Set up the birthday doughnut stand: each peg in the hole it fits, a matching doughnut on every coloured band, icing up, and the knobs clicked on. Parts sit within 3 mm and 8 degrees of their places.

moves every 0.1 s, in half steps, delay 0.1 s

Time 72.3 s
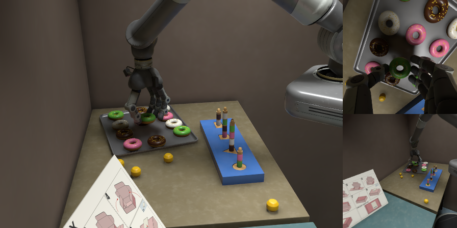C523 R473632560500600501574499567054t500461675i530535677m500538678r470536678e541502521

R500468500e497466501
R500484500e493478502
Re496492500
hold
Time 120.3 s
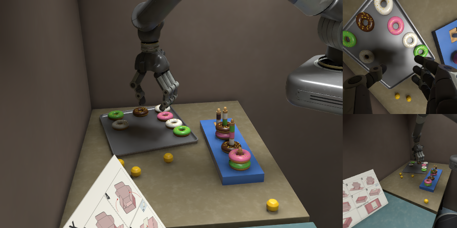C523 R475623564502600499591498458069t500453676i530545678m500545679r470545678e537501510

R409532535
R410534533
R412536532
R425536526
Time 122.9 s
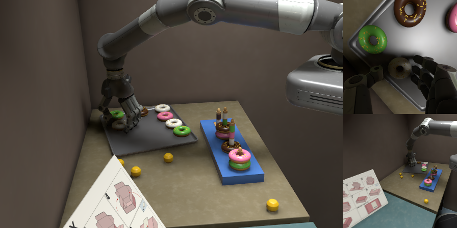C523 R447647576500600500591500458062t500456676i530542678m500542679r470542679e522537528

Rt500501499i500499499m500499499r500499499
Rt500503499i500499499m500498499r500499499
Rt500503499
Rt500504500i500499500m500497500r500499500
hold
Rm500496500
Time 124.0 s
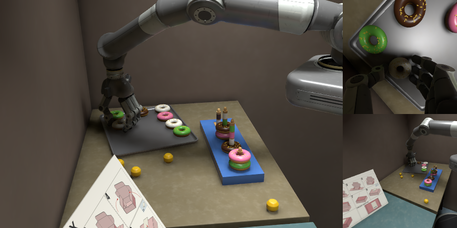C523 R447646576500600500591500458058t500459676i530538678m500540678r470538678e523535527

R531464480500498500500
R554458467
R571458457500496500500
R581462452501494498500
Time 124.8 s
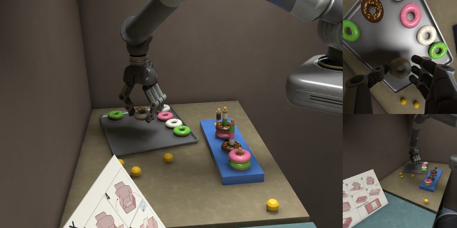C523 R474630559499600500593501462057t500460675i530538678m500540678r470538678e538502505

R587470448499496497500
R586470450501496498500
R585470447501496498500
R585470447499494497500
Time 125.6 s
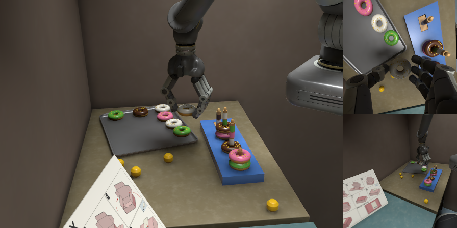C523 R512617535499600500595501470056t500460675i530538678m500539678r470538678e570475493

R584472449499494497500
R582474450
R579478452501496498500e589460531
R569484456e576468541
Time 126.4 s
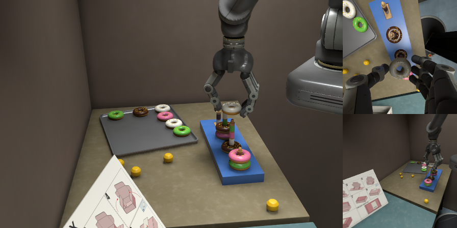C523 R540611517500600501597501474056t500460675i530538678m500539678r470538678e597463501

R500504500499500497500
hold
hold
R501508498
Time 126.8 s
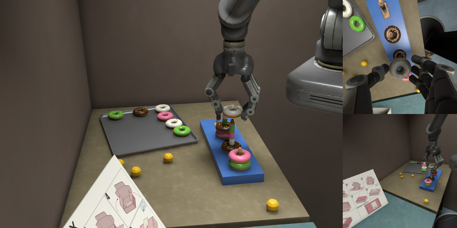C523 R540612517501600500597499474056t500460675i530538678m500539678r470538678e596463500

R501518496
R501530498
R500540500
R500552500
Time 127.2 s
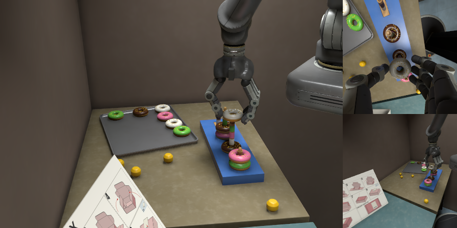C523 R541617516501600500597499474056t500460675i530538678m500539678r470538678e589466495

R500562500
R502562501
R501554503
R502538501
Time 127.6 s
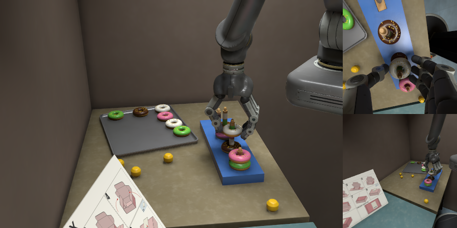C523 R541629516501600501597499474056t500460675i530538678m500539678r470538678e578471493

R500524500
R500514500
R500508500t500502500m500497500r500499500
Rt500501500m500499500
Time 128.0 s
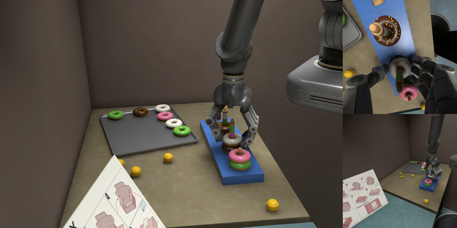C523 R541636516501600500597499474056t500460675i530538678m500539678r470538678e570475494

Rt500499500i500501500m500501500r500501500
Rt500498500i500503500m500502500r500503500
Rt500496500i500504500m500504500r500505500
Rt500495500i500505500m500505500r500506500
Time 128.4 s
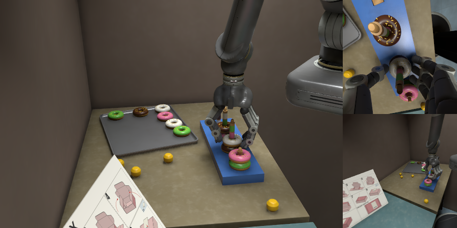C523 R541636516501600500597499474059t500459675i530539678m500541678r470539678e570475494

Rt500494500i500506500m500505500r500506500
Rm500503500
hold
hold
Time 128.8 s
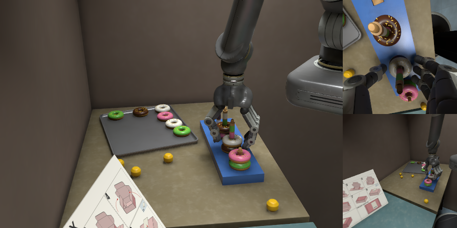C523 R541636516501600500597499474070t500453675i530545678m500546678r470545678e570475494

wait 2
R500488500
R499472502
R497448503
R491428505500504500500m500499500
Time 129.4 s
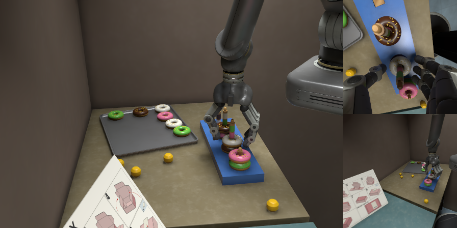C523 R541631516501600500597499474070t500453675i530545678m500546678r470545678e577471494

R479416515500510500500
R463414528500514500500
R444432545500520500500
R428454558500524500500
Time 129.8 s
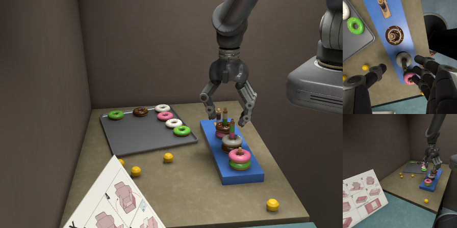C523 R536615520500600499595500469069t500452675i530545678m500545678r470545678e588466496

R419480565500524500500
R416500566500524500500
R416514566500526500500
R416520566499526502500
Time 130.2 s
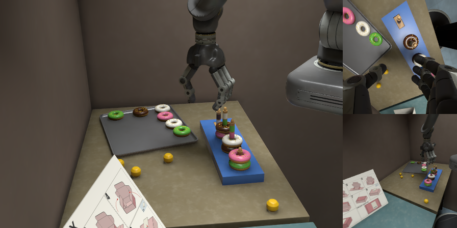C523 R517610535500600499586499449069t500452675i530545678m500545678r470545678e572473495

R418524567499524504500
R419524565499524504500
R417524564499526502500
R417524564501524503500
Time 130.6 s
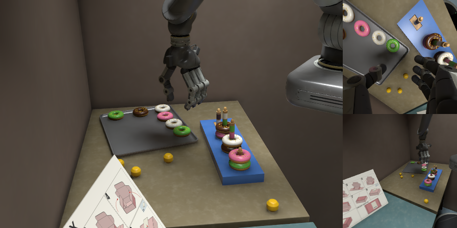C523 R499615550500600498575499434069t500452675i530545678m500545678r470545678e553486500

R419524565500524504500
R419522563499524504500
R419522565499526504500
R417524564500526504500
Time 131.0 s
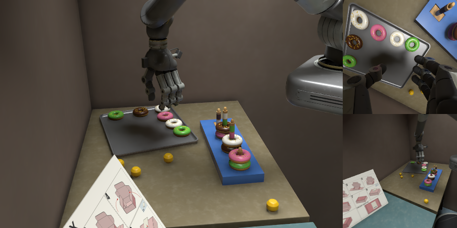C523 R481620564499600497561499421069t500452675i530545678m500545678r470545678e539499509

R419524565501524503500
R419524565501524503500
R417524564500524504500
R418524562500524504500
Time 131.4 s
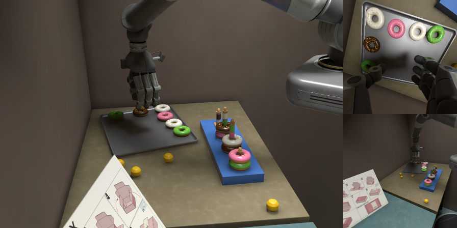C523 R465625577498600498547499412069t500452675i530545678m500545678r470545678e531511518

R423524560500522504500
R427524555500522504500
R436524548500516504500
R445526541501510503500
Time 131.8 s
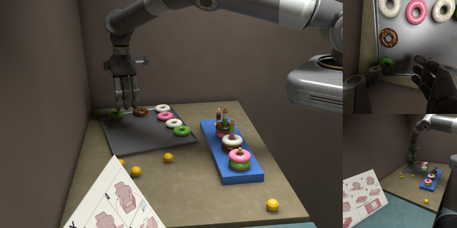C523 R447632592496600498529499404069t500452675i530545678m500545678r470545678e524535538

R463524528
R482524512
R493516502
hold
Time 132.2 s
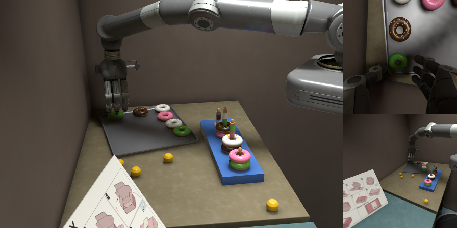C523 R441637597496600498526499403069t500452675i530545678m500545678r470545678e525545546

hold
hold
hold
hold
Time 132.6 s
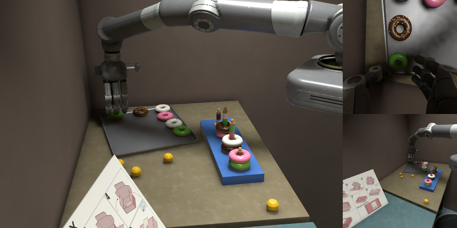C523 R440638597495600499526500404069t500452675i530545678m500545678r470545678e524546546

hold
R500498500
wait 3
R499506502
R499512502
R500524504
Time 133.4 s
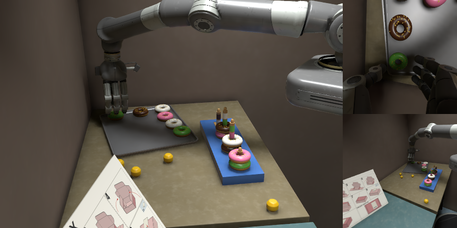C523 R440639597495600499526500404069t500452675i530545678m500545678r470545678e524547546

R501530503
R501526503
R500516500
R503508493
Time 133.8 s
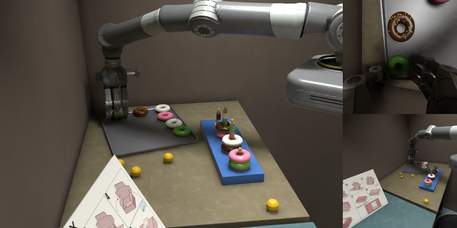C523 R440644597495600499526500404069t500452675i530545678m500545678r470545678e524550547

R504502484
R505498481
R506500479
R505500481
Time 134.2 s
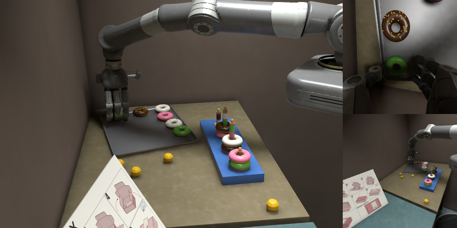C523 R441645593495600499526500404069t500452675i530545678m500545678r470545678e523547542

R505500481
R507500481
R505498483
R504498491
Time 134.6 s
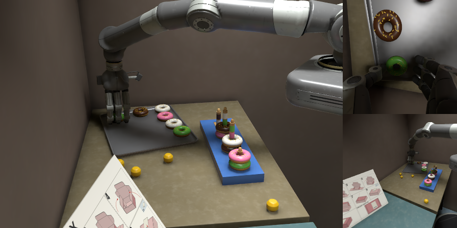C523 R442644589495600499526500404069t500452675i530545678m500545678r470545678e523543537

hold
hold
hold
R499502504
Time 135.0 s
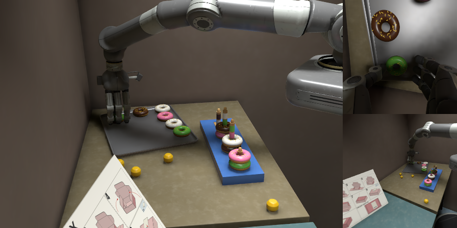C523 R442644589495600499526500404069t500452675i530545678m500545678r470545678e523543537

R497506507
R500510506
R500510504
R499506502
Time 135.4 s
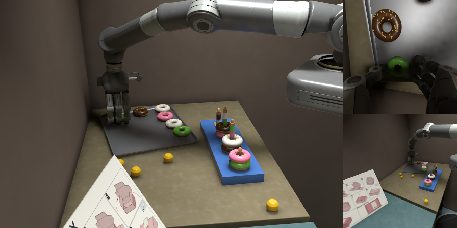C523 R442646590495600499526500404069t500452675i530545678m500545678r470545678e523545539

R499504502
hold
hold
Rt500504500i500496500m500496500r500496500
Rt500505500i500495500m500495500r500495500
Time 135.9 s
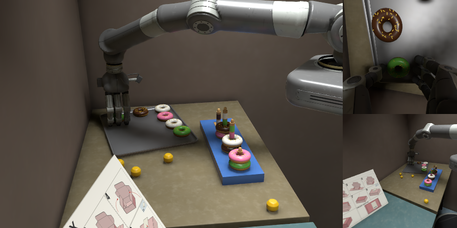C523 R442647590495600499526500404068t500453675i530545678m500544678r470545678e523546539

Rm500495500
Rt500505500i500495500m500495500r500495500
Rt500504500i500495500m500495500r500495500
Rt500504500
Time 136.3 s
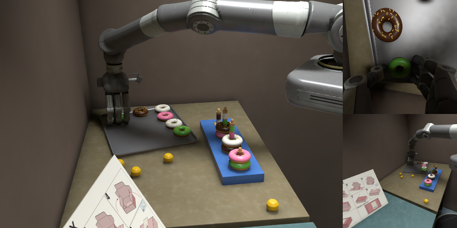C523 R442647590495600499526500404058t500458676i530539678m500539678r470539678e523546539

Rt500501500i500501500m500499500r500501500
Rt500502500i500501500m500498499r500501500
Rt500504500i500499500m500497499r500499500
hold
hold
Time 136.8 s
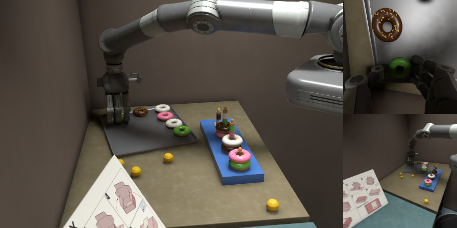C523 R442647590495600499526500404057t500459676i530537678m500539678r470537678e523546539

Rm500496500
Rm500495500
Ri500499500r500499500
R500490500
R503478499
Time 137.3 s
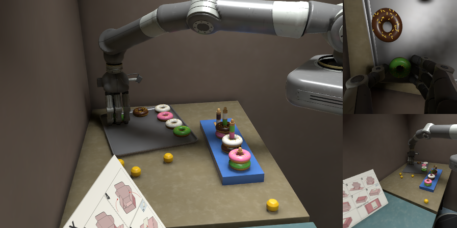C523 R442647590495600499526500404056t500460676i530536678m500539678r470536678e523545539

R514466492500502500500
R530462484500506500500
R551460473500514500500t500504499
R567462466500522500500
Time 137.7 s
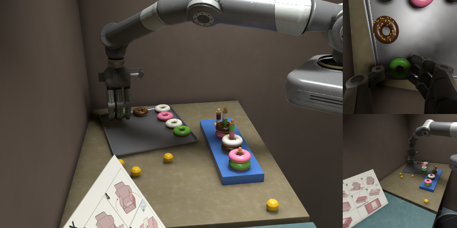C523 R447640588495600499523500403055t500460676i530536678m500538678r470536678e524532530

R578464460500528500500
R583466457499534497500
R587466454499534497500
R587468454499534497500
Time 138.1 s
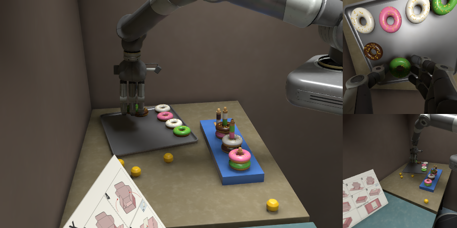C523 R464632579494600500500500400054t500460675i530536678m500538679r470536678e530514514

R588470455499536497500
R588470455501536498500
R586470456501534498500
R587470454499534497500
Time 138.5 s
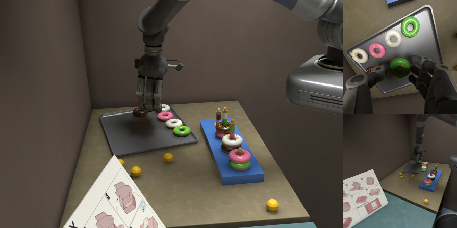C523 R483625568494600501474500403054t500461675i530536678m500538679r470536678e540500501

R588470455499534497500
R587470454499534497500
R587472454499534497500
R586472456499534497500
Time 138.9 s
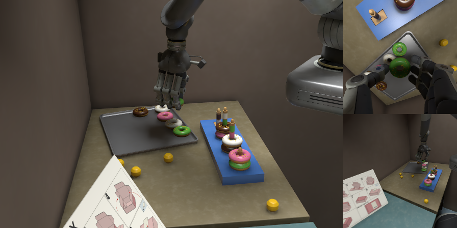C523 R500619559494600502453499412054t500461675i530536678m500538679r470536678e550491493

R586470456501534498500
R586470456501536498500
R588474455499534497500
R586476456499532497500e586460478
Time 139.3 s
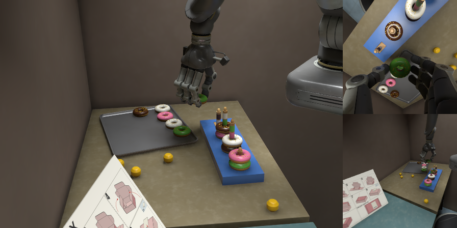C523 R522612548495600503429499430054t500461675i530536678m500538679r470536678e571479483

R573484462499524497500e582460498
R559492470501516498500e564470501
R534504483501508498500e529488496
R514514492
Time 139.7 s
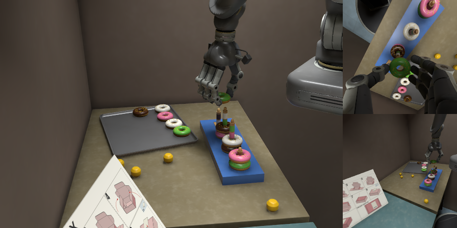C523 R537609540496600504418499442054t500461675i530536678m500538679r470536678e585472482

R503514499
hold
hold
hold
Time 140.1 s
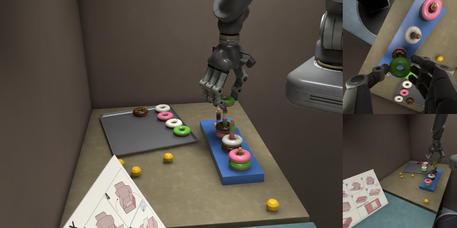C523 R538612540497600504418499443054t500461675i530536678m500538679r470536678e584472482

R499510502
R499520502501500498500
R501532503
R500542500
